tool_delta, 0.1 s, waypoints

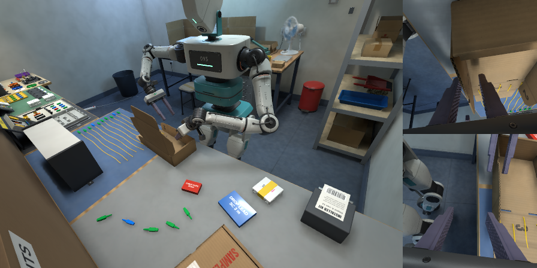R -269 578 977, 50 73 -47, -68 0 -73, 62. L -186 616 809, -51 73 46, -68 -2 -73, 34. Base. Camera 660, -6 60 79, 99 11 0

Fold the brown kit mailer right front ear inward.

R480512527500500493500 L501500501500500500466 B500500500
